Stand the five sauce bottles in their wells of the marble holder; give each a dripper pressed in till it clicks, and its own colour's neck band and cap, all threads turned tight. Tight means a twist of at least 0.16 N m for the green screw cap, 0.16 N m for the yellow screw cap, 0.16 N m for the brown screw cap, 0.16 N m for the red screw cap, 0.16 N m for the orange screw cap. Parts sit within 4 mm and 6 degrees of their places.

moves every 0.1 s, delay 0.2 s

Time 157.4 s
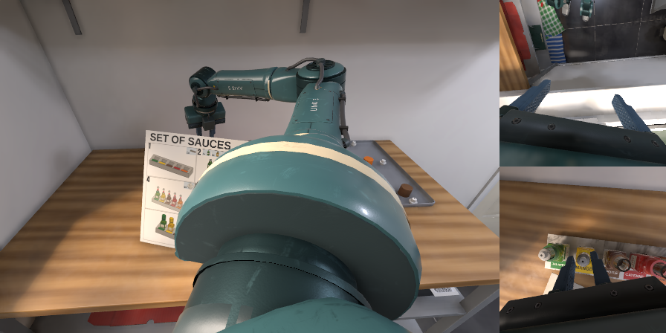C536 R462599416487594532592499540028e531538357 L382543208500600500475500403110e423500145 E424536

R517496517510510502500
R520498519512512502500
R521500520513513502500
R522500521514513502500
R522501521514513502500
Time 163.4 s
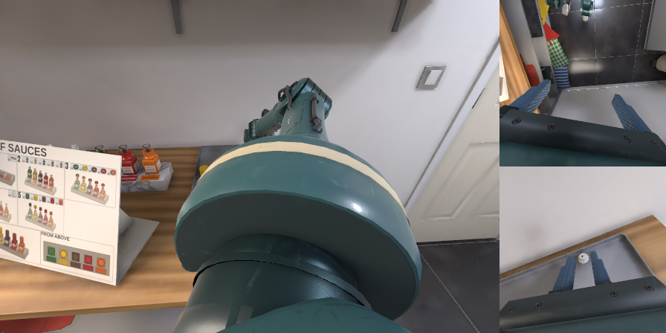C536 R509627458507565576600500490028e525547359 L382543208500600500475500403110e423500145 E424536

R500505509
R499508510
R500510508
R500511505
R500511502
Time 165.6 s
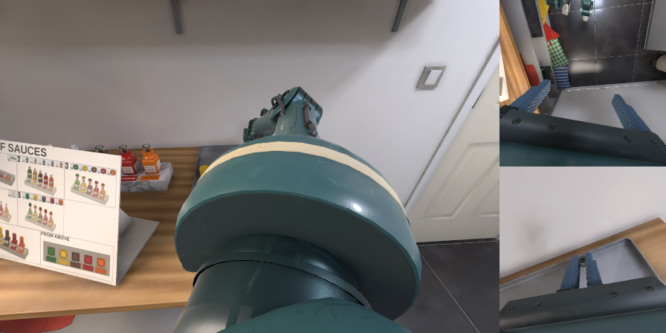C536 R507627462506564576600500492012e522551360 L382543208500600500475500403110e423500145 E424536

R450481479500488500500
R449482478500488500500
R448483478500488500500
R448484478500488500500
R449484478500488501500
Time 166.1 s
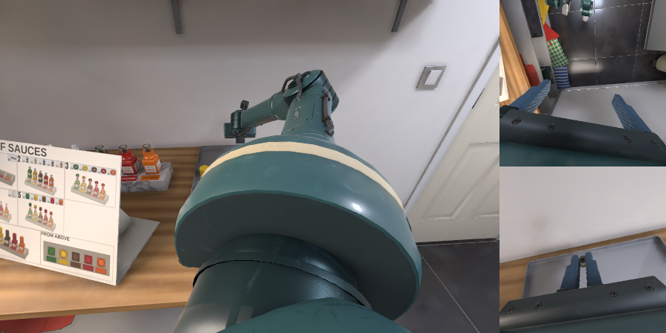C536 R485616452493564576599500510012e528543359 L382543208500600500475500403110e423500145 E424536

R449484477500488501500
R449484477500489500500
R447483477500488500500
R448484477500488500500
R448483477500488500500
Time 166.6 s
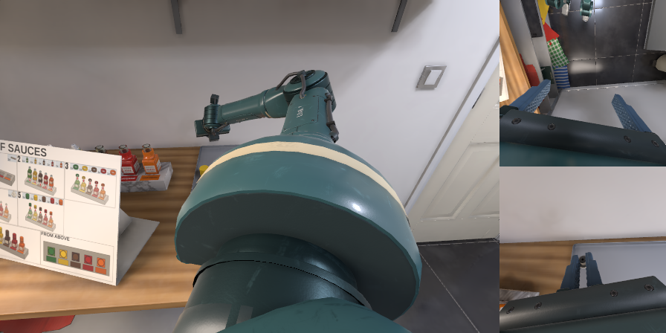C536 R458608440477564573595500531012e526543359 L382543208500600500475500403110e423500145 E424536

R449484477500489500500
R449484477500489501500
R449484476500488501500
R449484477500488500500
R449483477500488500500e472509502
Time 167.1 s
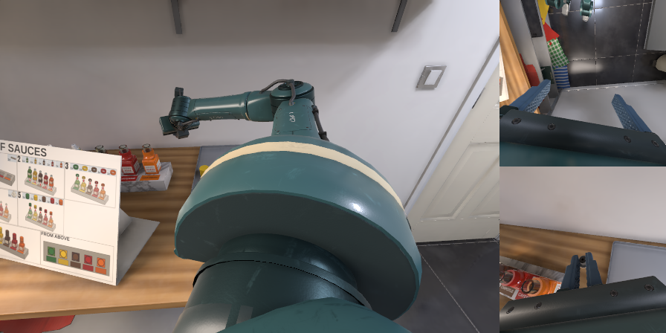C536 R431599428462564566587500550012e519549360 L382543208500600500475500403110e423500145 E424536

R449484476500488500500
R449483476500488500500
R450486476500489500500
R449488476500489500500
R451494477500489500500
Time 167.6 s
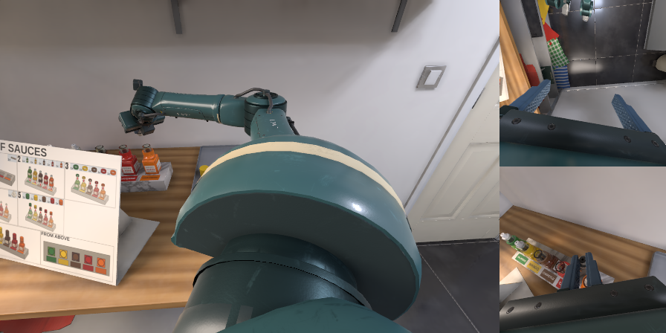C536 R405591416449565557574500567012e504554361 L382543208500600500475500403110e423500145 E424536

R459505481500490501500
R471515486500492501500
R485521493500495500500
R495520497500497500500
R499513499
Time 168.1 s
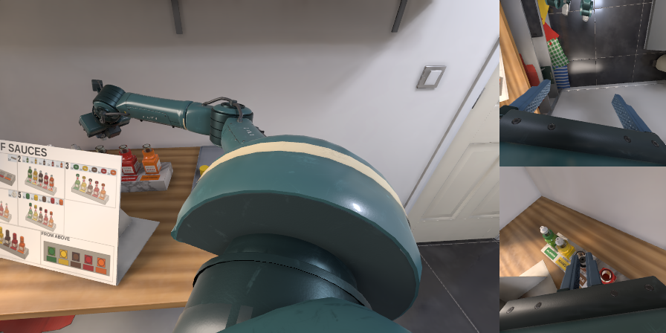C536 R382590405439564546560500580012e488558358 L382543208500600500475500403110e423500145 E424536

R501505500
hold
hold
R494500504
R489500508
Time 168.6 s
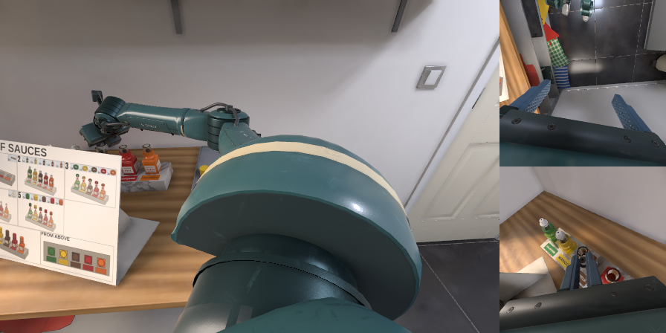C536 R381596405438564544558500581012e487560357 L382543208500600500475500403110e423500145 E424536

R485501509
R487502508
R492504505
R497507503
R500509501
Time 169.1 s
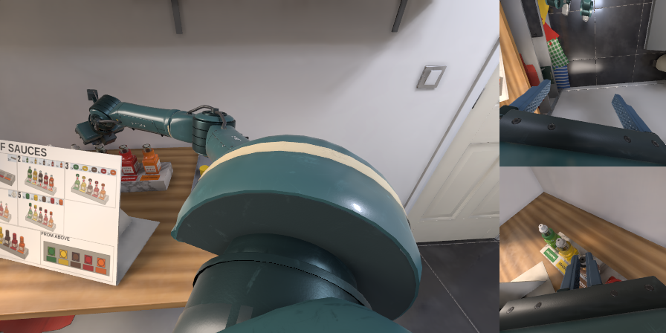C536 R375596408438565544558500581012e479561355 L382543208500600500475500403110e423500145 E424536

R500509500
hold
hold
hold
R500505500
